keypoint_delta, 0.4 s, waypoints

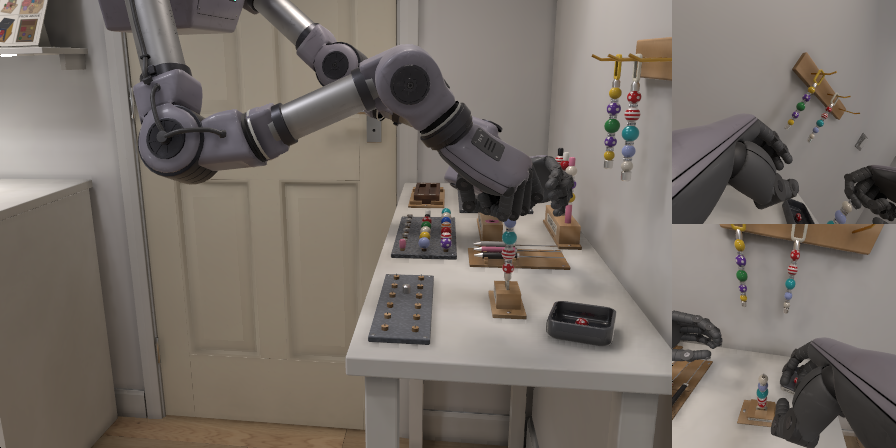R 207 201 794, 12 91 41, 91 7 -41, 7, tips 15 31 108, 22 62 110, 5 43 74, -11 40 66, -27 37 60. L 297 196 917, -17 19 -97, -93 29 22, 21, tips 15 -29 125, 22 -65 126, 5 -65 125, -12 -65 122, -32 -65 109. Base. Camera 338, -1 25 97, 100 2 0

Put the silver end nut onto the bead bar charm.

R395591592475525400467522403t501501500i500500500m500500500r500500501l500500500 L499500500505500499497502501t500499500i500500500m500500500r500500500l500500500 B500500500
